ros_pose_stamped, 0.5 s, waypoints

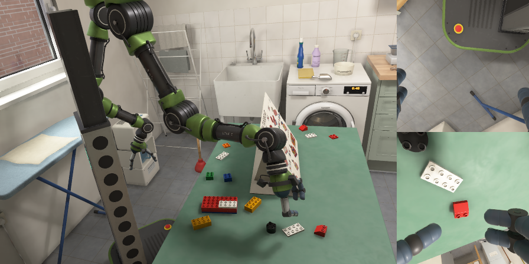R 343 -768 977, 41 -19 -89, 78 58 24, 44, tips 0 -31 130, 12 30 132, -12 30 132. L 104 219 722, 4 0 -100, -100 0 -4, 126, tips 0 75 145, 12 -74 147, -12 -74 147. Base. Camera -204 -1295 1627, 37 82 -44, 88 -46 -11
right_pose: {position: {x: 0.3431, y: -0.7680, z: 0.9770}, orientation: {x: 0.460, y: 0.856, z: 0.013, w: 0.234}}
right_gripper: {position: 0.0443}
right_thumb: {thumb_x: 0.0000, thumb_y: -0.0311, thumb_z: 0.1303}
right_index: {index_x: 0.0115, index_y: 0.0302, index_z: 0.1315}
right_middle: {middle_x: -0.0115, middle_y: 0.0304, middle_z: 0.1316}
left_pose: {position: {x: 0.1040, y: 0.2188, z: 0.7216}, orientation: {x: -0.706, y: 0.708, z: -0.014, w: 0.012}}
left_gripper: {position: 0.1261}
left_thumb: {thumb_x: 0.0000, thumb_y: 0.0752, thumb_z: 0.1454}
left_index: {index_x: 0.0115, index_y: -0.0740, index_z: 0.1466}
left_middle: {middle_x: -0.0115, middle_y: -0.0740, middle_z: 0.1466}
base: {forward: 0.0000, left: 0.0000, turn_left: 0.000}

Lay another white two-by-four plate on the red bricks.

right_pose: {position: {x: 0.3319, y: -0.7619, z: 0.9493}, orientation: {x: 0.101, y: 0.994, z: -0.038, w: 0.026}}
right_gripper: {position: 0.0414}
right_thumb: {thumb_x: 0.0000, thumb_y: -0.0303, thumb_z: 0.1295}
right_index: {index_x: 0.0115, index_y: 0.0290, index_z: 0.1308}
right_middle: {middle_x: -0.0115, middle_y: 0.0299, middle_z: 0.1309}
left_pose: {position: {x: 0.1033, y: 0.2192, z: 0.7216}, orientation: {x: -0.706, y: 0.708, z: -0.014, w: 0.012}}
left_index: {index_x: 0.0115, index_y: -0.0741, index_z: 0.1465}
left_middle: {middle_x: -0.0115, middle_y: -0.0741, middle_z: 0.1465}
base: {forward: 0.0006, left: 0.0007, turn_left: 0.000}
